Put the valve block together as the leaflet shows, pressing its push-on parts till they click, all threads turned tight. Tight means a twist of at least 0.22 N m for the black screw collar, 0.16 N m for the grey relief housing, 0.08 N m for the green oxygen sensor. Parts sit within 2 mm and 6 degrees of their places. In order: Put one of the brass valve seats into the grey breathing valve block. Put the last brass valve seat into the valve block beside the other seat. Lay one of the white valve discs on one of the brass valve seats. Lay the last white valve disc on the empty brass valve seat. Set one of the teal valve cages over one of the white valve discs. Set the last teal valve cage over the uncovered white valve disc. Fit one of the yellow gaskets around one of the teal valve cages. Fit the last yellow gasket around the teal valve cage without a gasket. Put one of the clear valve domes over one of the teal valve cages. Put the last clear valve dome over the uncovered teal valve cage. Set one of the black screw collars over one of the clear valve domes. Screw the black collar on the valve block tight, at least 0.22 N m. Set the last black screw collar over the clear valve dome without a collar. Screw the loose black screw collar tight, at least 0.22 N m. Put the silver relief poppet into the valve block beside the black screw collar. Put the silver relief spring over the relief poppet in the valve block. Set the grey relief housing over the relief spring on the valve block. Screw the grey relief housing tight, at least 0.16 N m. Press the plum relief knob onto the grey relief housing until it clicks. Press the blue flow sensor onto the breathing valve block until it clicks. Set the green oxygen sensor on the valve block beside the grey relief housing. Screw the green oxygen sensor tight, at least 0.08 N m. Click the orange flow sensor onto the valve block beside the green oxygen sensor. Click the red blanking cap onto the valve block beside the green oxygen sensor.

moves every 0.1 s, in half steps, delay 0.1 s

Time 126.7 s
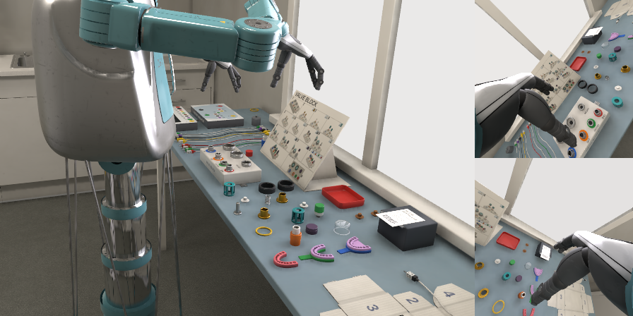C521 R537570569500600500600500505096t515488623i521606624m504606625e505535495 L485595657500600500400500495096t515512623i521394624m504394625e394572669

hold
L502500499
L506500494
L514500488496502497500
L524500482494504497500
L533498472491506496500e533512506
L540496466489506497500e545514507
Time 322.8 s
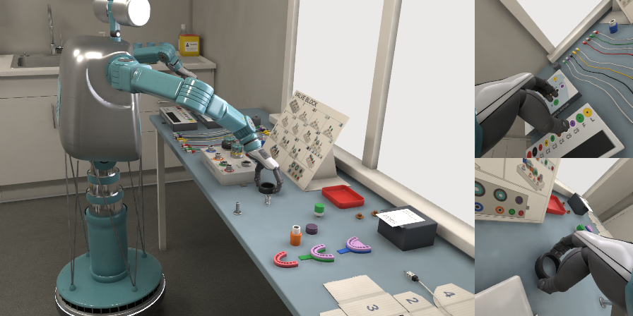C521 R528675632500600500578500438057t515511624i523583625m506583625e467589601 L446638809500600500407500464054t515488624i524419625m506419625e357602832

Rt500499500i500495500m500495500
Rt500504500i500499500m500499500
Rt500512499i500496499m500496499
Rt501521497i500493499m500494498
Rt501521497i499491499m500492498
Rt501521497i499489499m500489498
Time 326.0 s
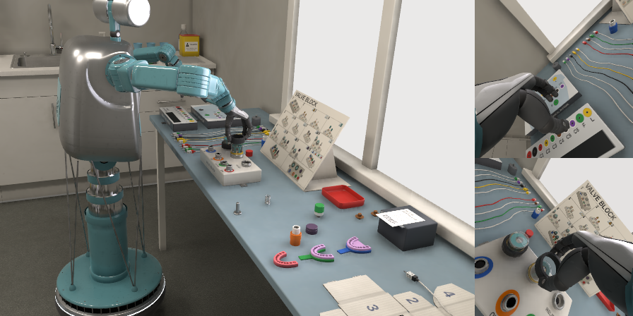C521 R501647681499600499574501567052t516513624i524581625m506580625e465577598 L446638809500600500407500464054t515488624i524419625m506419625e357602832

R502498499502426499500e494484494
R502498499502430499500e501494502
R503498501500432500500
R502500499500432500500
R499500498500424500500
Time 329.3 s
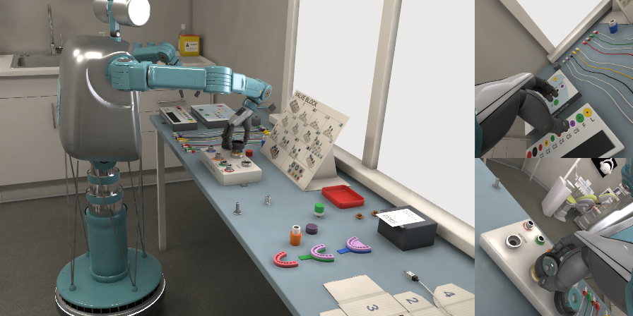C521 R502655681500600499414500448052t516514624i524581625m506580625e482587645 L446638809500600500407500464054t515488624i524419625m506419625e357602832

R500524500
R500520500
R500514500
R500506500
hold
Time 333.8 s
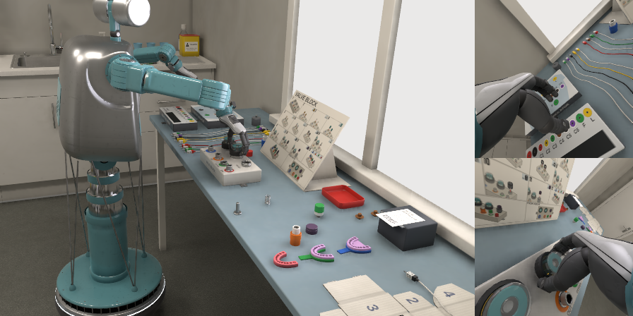C521 R502660681500600500570500428058t516510624i524583625m506583625e480594630 L446638809500600500407500464054t515488624i524419625m506419625e357602832

R502500499500408500500t499496500i500503500e484474431
R499500498500390500500t499498500
R499500498500386500500
R500498500501386502500e453476405
R500498500501388502500
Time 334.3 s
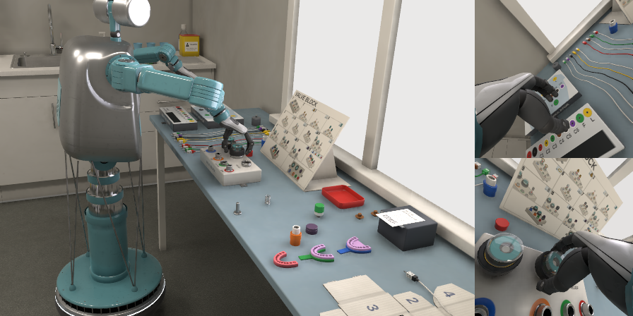C521 R502660681500600499599501513064t515507624i524586625m506586625e472588609 L446638809500600500407500464054t515488624i524419625m506419625e357602832

R500498500503392501500
R502500499503396501500e469470458
R502500499503412501500
R504498500502432499500
R502500499502444499500e506472510
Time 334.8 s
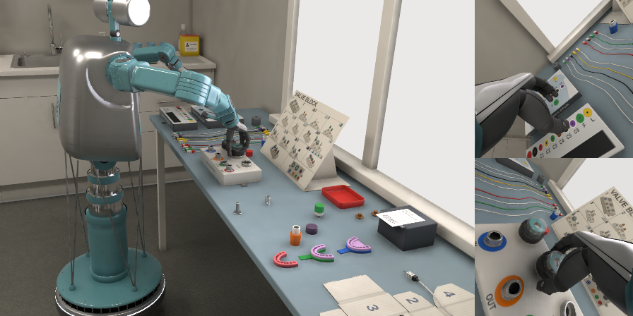C521 R501660681499600500557501582064t515507624i524586625m506586625e466581599 L446638809500600500407500464054t515488624i524419625m506419625e357601832

R503498501502446499500
R504498500500446500500e507504508
R503500501500442500500e504536503
R500500500500440500500e505548504
R498498501500438500500e510544513
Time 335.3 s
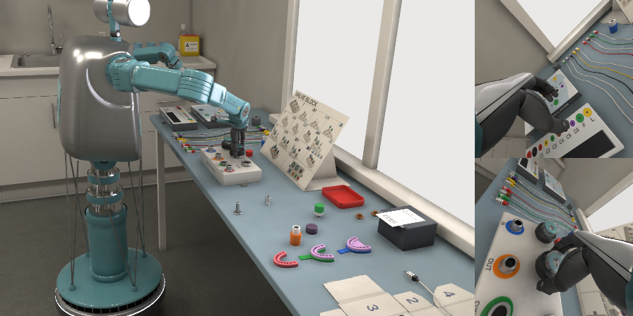C521 R502660681500600500511500599064t515507624i524586625m506586625e467584601 L446638809500600500407500464054t515488624i524419625m506419625e357601832

R498500501500422500500
R500502500500402500500
R501500502500388500500
R499500503500386500500e544514595
R499500503500386500500
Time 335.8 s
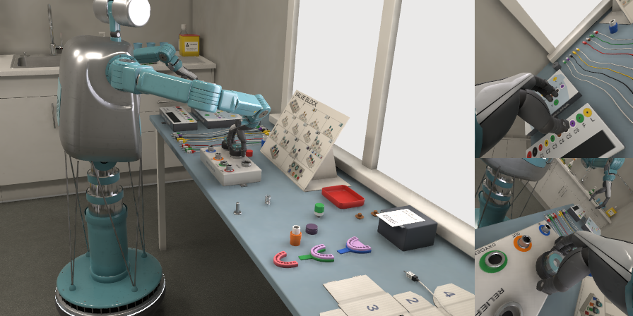C521 R502660681500600500432500573064t515507624i524586625m506586625e476592616 L446638809500600500407500464054t515488624i524419625m506419625e357602832

R500500500500386500500
R500502500499386498500e527494602
R500500500499386498500
R502500499496386497500e511484581
R502500499496388497500
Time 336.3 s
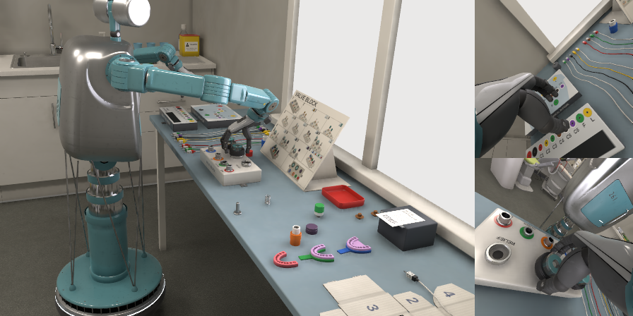C521 R502660681499600501402499481064t515507624i524586625m506586625e482591640 L446638809500600500407500464054t515488624i524419625m506419625e358602832

R502500499498422497500
R502500499499466498500
hold
hold
hold
Rt500505500i500495500m500496500
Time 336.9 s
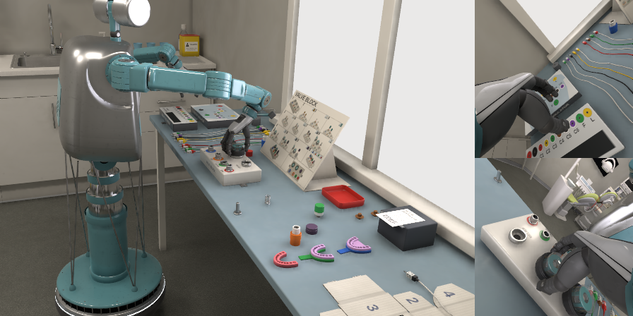C521 R502660681500600500414500448064t515507624i524586625m506586625e482590645 L446638809500600500407500464054t515488624i524419625m506419625e357602832

Rm500495500
Rt500505500i500495500m500495500
Rt500504500i500495500m500495500
Rt500499500i500495500m500495500
Rt500505500i500498500m500498500
Rt500513499i499495500m500495499
R501500502t501522497i499492499m500492498
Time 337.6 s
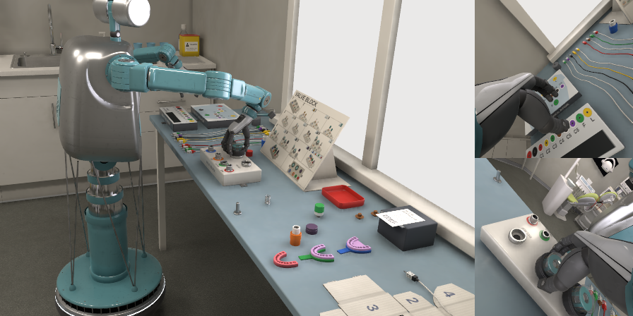C521 R502660681500600500414500448055t515511625i524580625m506580625e482590645 L446638809500600500407500464054t515488624i524419625m506419625e357602832

R500500500500516500500i499491499
R500500500500554500500t501521497i499489499m500489498e497502479
R500500500500590500500
R500500500500604500500
R500500500500606500500t502521497e488502422
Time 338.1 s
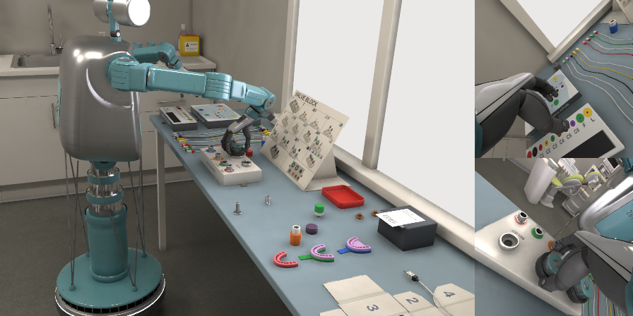C521 R502660681500600499400500490053t515513624i524580626m507580625e481592637 L446638809500600500407500464054t515488624i524419625m506419625e357601832

R502500499500606500500
R502500499502608499500
R501500497502608499500e470490402
R501500497500606500500
R501500497500606500500
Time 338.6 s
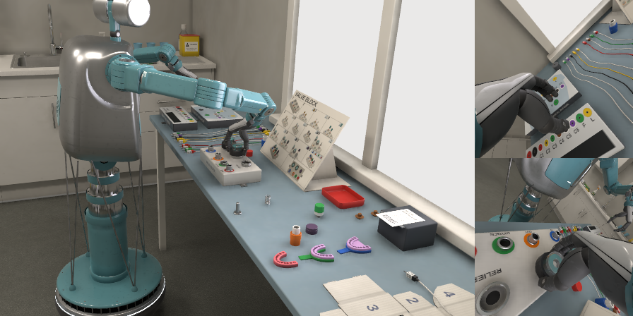C521 R502660681500600499435500576053t515513624i524580626m507580625e475590614 L446638809500600500407500464054t515488624i524419625m506419625e357602832

R501500497502602499500
R501500497502590499500e467474445
R501500497499580498500
R501500497499574498500e482462476
R500500496500566500500
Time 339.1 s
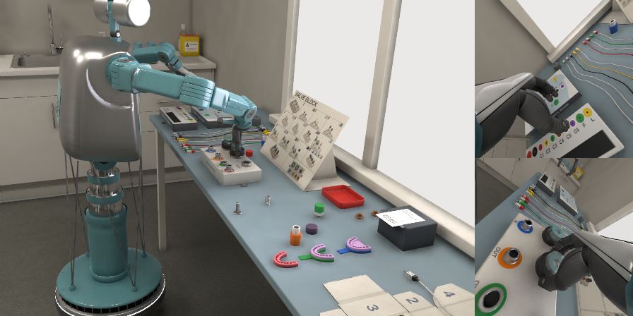C521 R502660681500600500512500599052t516513625i524581626m507581625e467584601 L446638809500600500407500464054t515488624i524419625m506419625e357602832

R498500497500560500500e488498486
R499502498498558501500e487522482
R499502498497564499500
R499500498497572499500
R499500498499580498500
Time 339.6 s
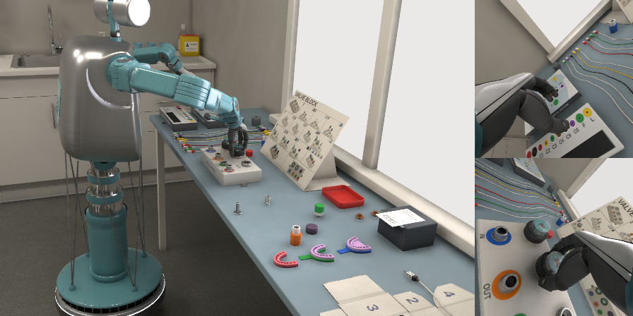C521 R502660681499600500564501577052t515514625i524581626m507581626e465587598 L446639809500600500407500464054t515488624i524419625m506419625e358602832

R499500498499590498500
R499500498497600499500
R499500498497606499500e546520573
R499500498497608499500
R499500498497608499500
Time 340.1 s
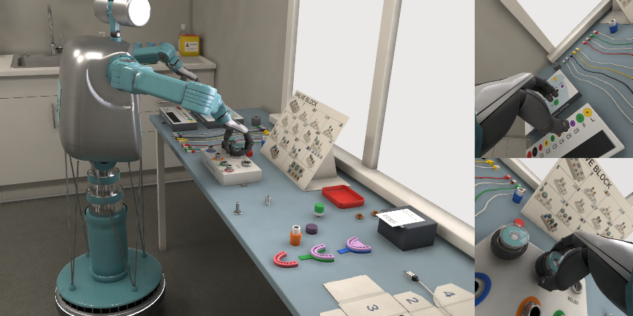C521 R502660681499600502600501503052t516513625i524581626m507581626e473593611 L446638809500600500407500464054t515488624i524419625m506419625e358602832

R499500498497608499500e535526595
R500500500497606499500e529518592
R500500500498596501500e523498581
R499500498498560501500
hold
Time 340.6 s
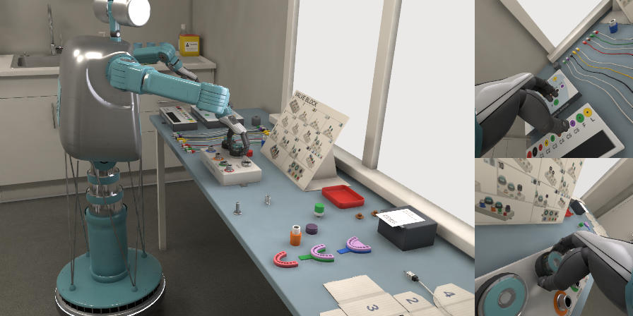C521 R502660681500600500564500423052t517513625i524580626m507580626e480596631 L446638809500600500407500464054t515488624i524419625m506419625e357602832

hold
Rt499519497
R499500498500496500500t499509499i500495499m500495499
R499500498500494500500t499500500i500501500m500501500
R499500498500492500500t500499500
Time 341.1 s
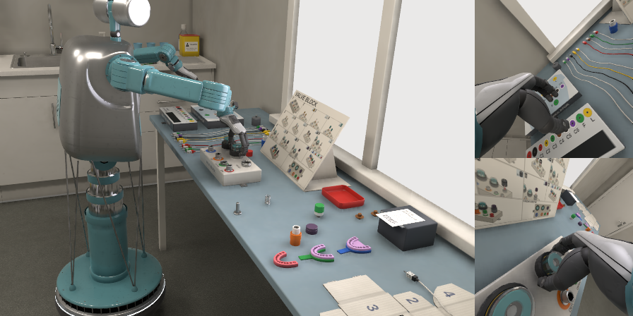C521 R502660681500600500562500421054t517512625i524581626m507580626e480596632 L446638809500600500407500464054t515488624i524419625m506419625e357602832

R500500500500490500500t500499500i500502500m500502500
R500500500502486499500t500499500i500502500m500502500
R500500500502476499500t499497500i500503500m500504500e498486485
R500500500500442500500t499496500i500504500m500505500
R502498499500408500500t498497500
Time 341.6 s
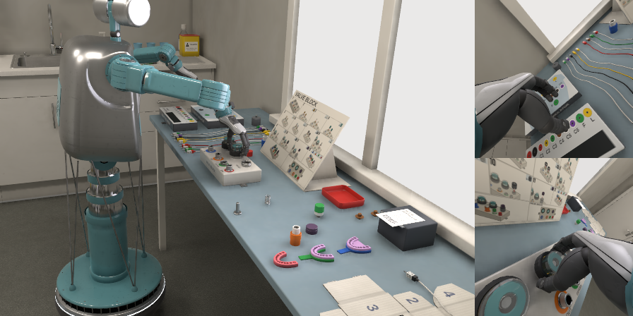C521 R502660681500600500578500437062t517508625i524585626m507585626e479593627 L446638809500600500407500464054t515488624i524419625m506419625e357602832

R499498498500390500500m500502500e471474408
R499500498500388500500
R500500500500386500500e454476406
R500500500501386502500
R500500500503390501500
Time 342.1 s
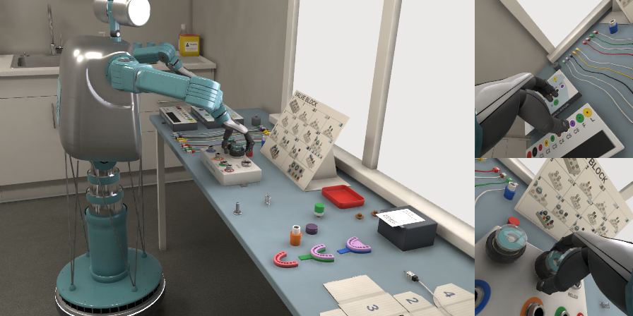C521 R502661681500600499595501532065t515507625i524587626m507587626e470587605 L446638809500600500407500464054t515488624i524419625m506419625e357601832

R500500500503396501500e470472459
R502498499503414501500
R504496500502434499500
R502500499502444499500e507472512
R503500501500446500500
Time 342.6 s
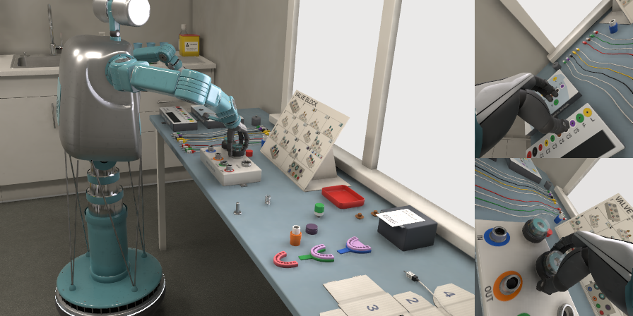C521 R501661681500600500549500587065t515507625i524587626m507587626e466580600 L446638809500600500407500464054t515488624i524419625m506419625e357601832

R504498500500446500500e508500509
R503500501500444500500e502532499
R499502498500442500500e503546501
R498498501500442500500e509544511
R498500501500428500500
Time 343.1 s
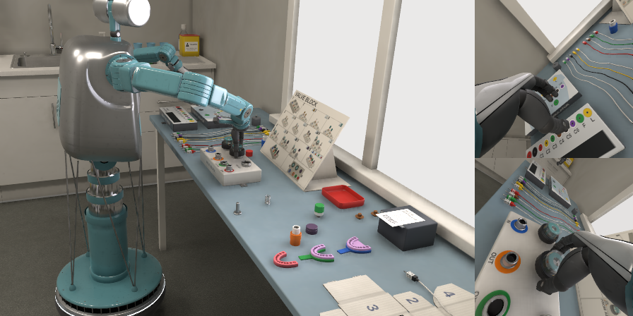C521 R502660681500600500502500600065t515507625i524587626m507587626e468586602 L446638809500600500407500464054t515488624i524419625m506419625e357602832

R500500500500406500500
R501500502500390500500
R499500503500386500500
R499500503500386500500e541510601
R500502500500386500500
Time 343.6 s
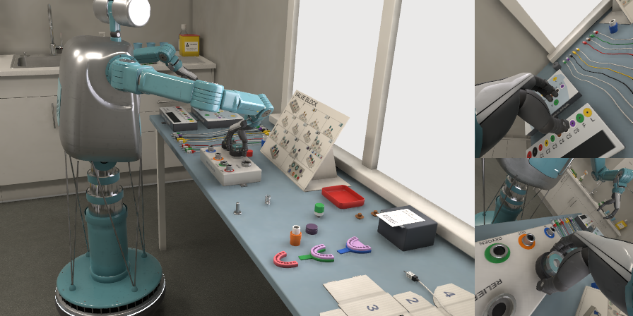C521 R502660681500600500421499561065t515507625i524587626m507587626e477592620 L446638809500600500407500464054t515488624i524419625m506419625e357602832

R501500502499386498500e528496603
R500502500497386499500e521488598
R502500499496386497500
R502498499498386497500
R502500499498414497500e503488542
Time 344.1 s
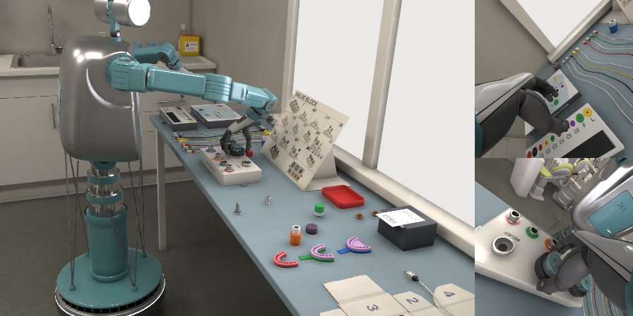C521 R502660681499600501406500465065t515507625i524587626m507587626e482591643 L446638809500600500407500464054t515488624i524419625m506419625e357602832

R502500499497458499500
hold
hold
hold
Rt500502500i500497500m500497500
Rt500504500i500496500m500495500
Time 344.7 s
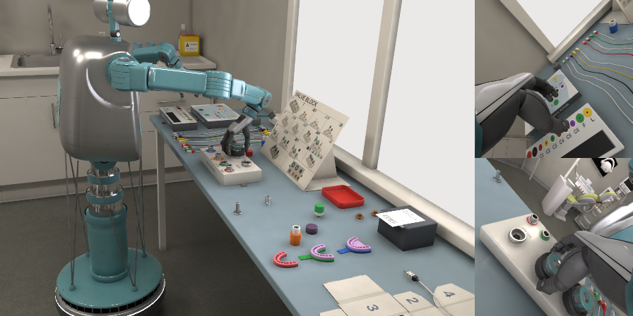C521 R502660681500600499414499449064t515507625i524586626m507586626e482590645 L446638809500600500407500464054t515488624i524419625m506419625e357602832

Rm500495500
Rt500504500i500496500m500495500
Rt500504500i500495500m500495500
Rt500499500m500495500
Ri500499500m500500499
Rt500507500i499497500m500496499
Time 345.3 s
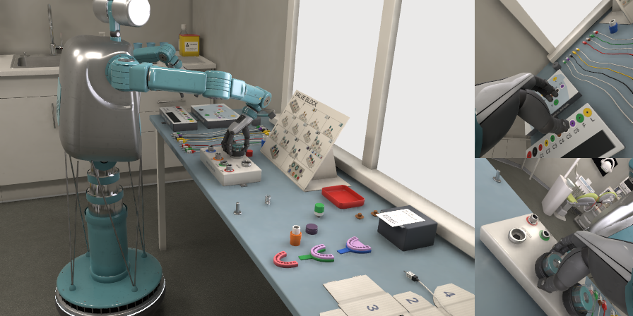C521 R502660681500600499414499449056t515509625i524580626m507581625e482590645 L446638809500600500407500464054t515488624i524419625m506419625e357602832

Rt501516498i499494499m499493498
Rt501521497i499490499m499489498
R500500500502508499500
R500500500502546499500t501520497i499488498m500487497
R500500500500584500500
R502500499500604500500e495504443
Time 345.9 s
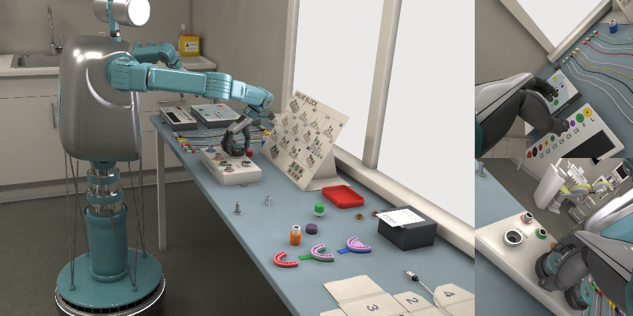C521 R502660681500600500403500477051t516513624i524579625m506579625e482592641 L446638809500600500407500464054t515488624i524419625m506419625e357602832

R502500499500606500500
R502500499500608500500
R503500498500608500500e477496405
R503500498500608500500
R503500498502608499500
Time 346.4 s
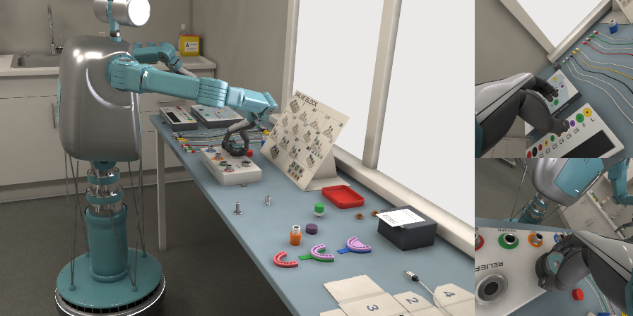C521 R502661681499600499425500566051t515513624i524579625m507579625e477591620 L445638809500600500407500464054t515488624i524419625m506419625e357602832

R503500496502608499500e457482407
R503500496500604500500
R503500496499594498500
R502500495499584498500e474468457
R502500495501574497500
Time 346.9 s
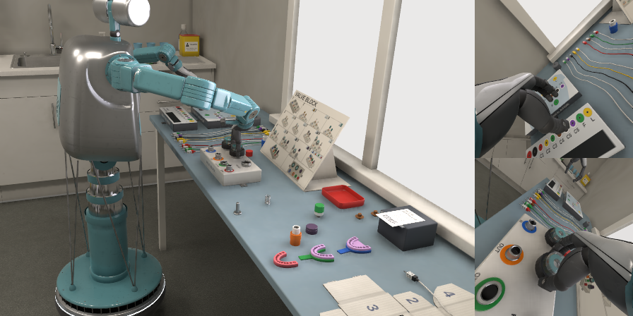C521 R502661682500600499503501600051t516513624i524579625m507580625e468585602 L445638809500600500407500464054t515488624i524419625m506419625e357602832

R502500495500566500500
R499500494500562500500e486492483
R497500495500560500500e485514481
R497500495500564500500
R500500496497570499500
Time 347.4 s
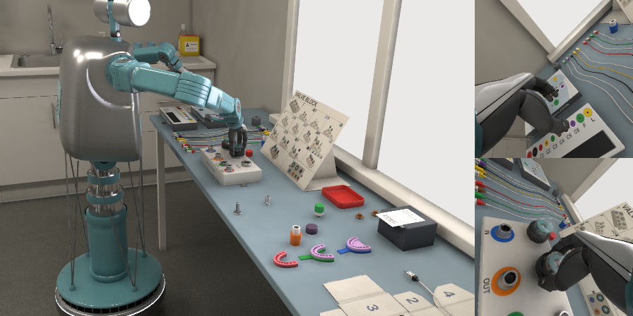C521 R502661681499600501556500583052t516513624i524579625m507580625e465585598 L446638809500600500407500464054t515488624i524419625m506419625e357602832

R500500496497576499500
R500500496499588498500
R498500497499600498500t499519497
R498500497499608498500
R498500497497608499500e545522580
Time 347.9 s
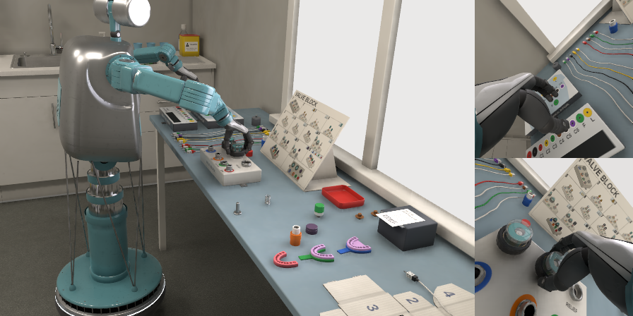C521 R502661682500600501599500516052t516513624i524579625m507580625e471592606 L446638809500600500407500464054t515488624i524419625m506419625e358602832

R498500497498608501500
R498500497498608501500
R498500497497608499500e529524589
R496500497496602500500e527498588
R496498497497568502500
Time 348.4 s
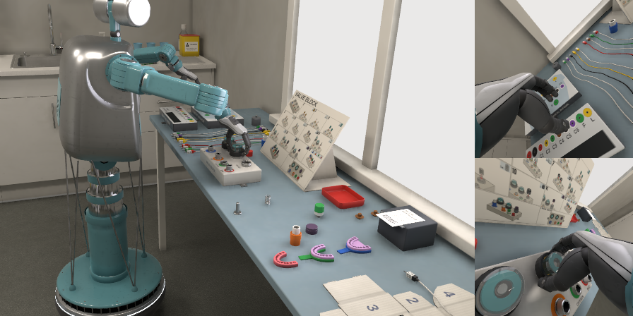C521 R502661681501600501570500429052t516512624i524579625m507579625e479596629 L446639809500600500407500464054t515488624i524419625m506419625e358602832

R496498497498528501500
hold
hold
hold
R497498499498496501500t499511499i499494500m500493499
R497498499498494501500t500501500i500499500m500499500
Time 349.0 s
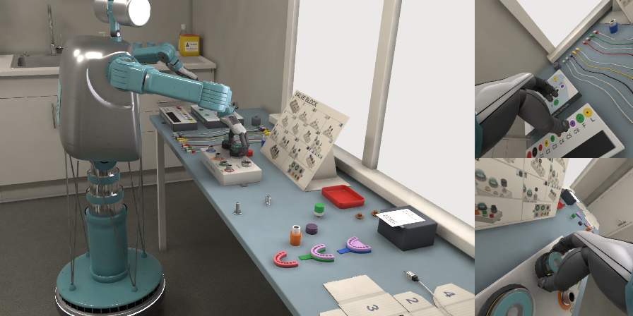C521 R502661681500600500561500421052t516512624i524579625m507579625e480596631 L446638809500600500407500464054t515488624i524419625m506419625e357602832

R497498499500492500500t500499500i500501500m500501500e501490497
R497500499500490500500t500499500i500501500m500502500
R497500499500486500500t499498500i500502500m500502500
R497500499500476500500t499498500i500502500m500502500
R500500500500442500500t499495500i500506500m500505500
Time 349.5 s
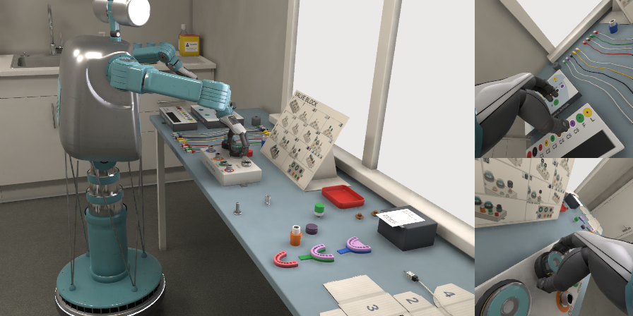C521 R502661681500600500570500428058t516509624i525582625m507582625e480594629 L446638809500600500407500464054t515488624i524419625m506419625e357602832

R502500499500408500500t499497500i499506500
R499500498500390500500t499499500i499504500e473470412
R499498498500388500500i499500500
R500498500500386500500i500499500
R500498500500386500500e451480417
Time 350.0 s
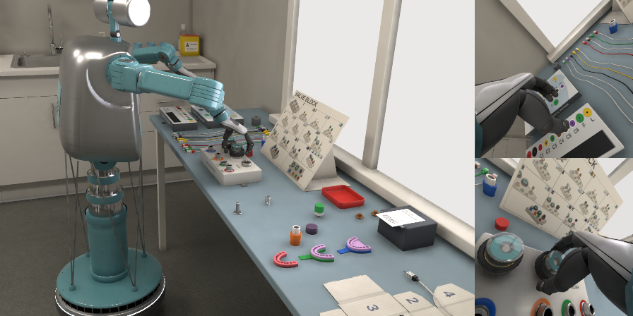C521 R502661681500600500599500512065t515507624i524587625m507586625e472589609 L446638809500600500407500464054t515488624i524419625m506419625e357602832

R499500498502390499500
R501500497501396502500e470470459
R502500499503414501500e487460480
R504498500503434501500
R503498501500444500500
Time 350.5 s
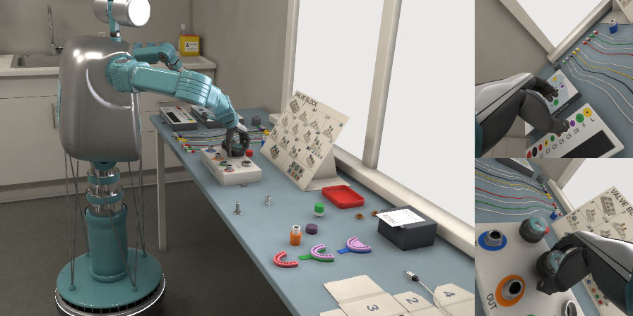C521 R501661681499600500558501582065t515507624i524586625m507587625e466581599 L446639809500600500407500464054t515488624i524419625m506419625e358602832

R503498501500446500500
R502500499500446500500e503506505
R503500501500446500500e503532501
R500502500500442500500e504546503
R498502501500440500500
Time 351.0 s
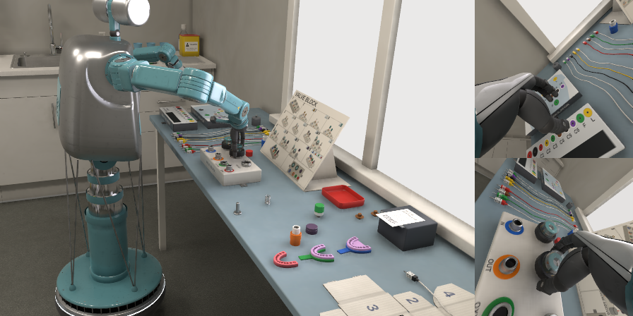C521 R502661681500600499513501599065t515507624i524586625m507587625e468584601 L445639809500600500407500464054t515488624i524419625m506419625e357602832

R500498500500428500500e517540527
R500500500500406500500
R500500500503390501500
R501500502503386501500e544514590
R499500503500386500500
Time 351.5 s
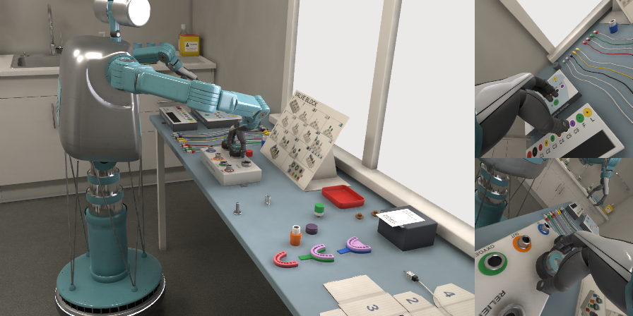C521 R502661681499600501435499576065t515507624i524586625m507587625e475592615 L446638809500600500407500464054t515488624i524419625m506419625e357602832

R499498503499386498500
R500502500499386498500e527498602
R502502499498386497500
R502500499496386497500e511484585
R500500500496386497500
